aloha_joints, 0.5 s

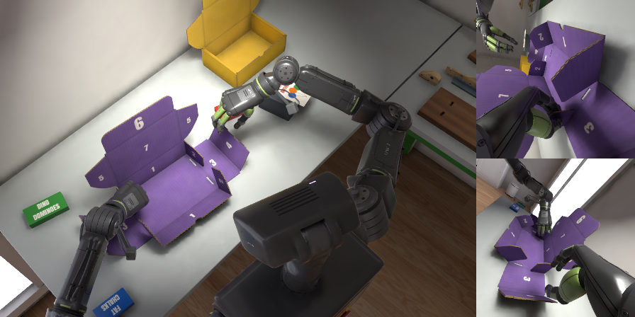R joints 56 64 -46 100 115 -62 -49, 481 -228 142, 16 28 -95, 30 90 32, 36, tips 15 21 125, 23 73 126, 6 73 126, -10 40 66, -22 39 59. L joints 59 44 -65 107 67 -51 -47, 523 98 41, 57 3 -82, 2 100 5, 0, tips 15 -39 123, 24 -52 125, 6 -51 124, -10 -43 56, -22 -41 51. Torso joints 281. Base. Camera -113 264 1234, 39 -35 -85, -66 -75 0
[1.034, 0.776, -1.142, 1.862, 1.167, -0.897, -0.821, 0.00, 0.015, -0.039, 0.123, 0.024, -0.052, 0.125, 0.006, -0.051, 0.124, -0.010, -0.043, 0.056, -0.022, -0.041, 0.051, 0.982, 1.122, -0.809, 1.738, 2.004, -1.078, -0.855, 0.38, 0.015, 0.021, 0.125, 0.023, 0.073, 0.126, 0.006, 0.073, 0.126, -0.010, 0.040, 0.066, -0.022, 0.039, 0.059, 0.281, 0.000, 0.000, 0.000]

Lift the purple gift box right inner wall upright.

[1.028, 0.772, -1.148, 1.849, 1.169, -0.895, -0.827, 0.00, 0.021, -0.057, 0.116, 0.022, -0.044, 0.122, 0.005, -0.044, 0.121, -0.010, -0.044, 0.055, -0.021, -0.041, 0.052, 0.914, 1.078, -0.792, 1.519, 2.130, -1.277, -1.353, 0.37, 0.015, 0.021, 0.125, 0.023, 0.073, 0.126, 0.006, 0.072, 0.126, -0.010, 0.040, 0.066, -0.021, 0.039, 0.059, 0.281, 0.000, 0.000, 0.000]
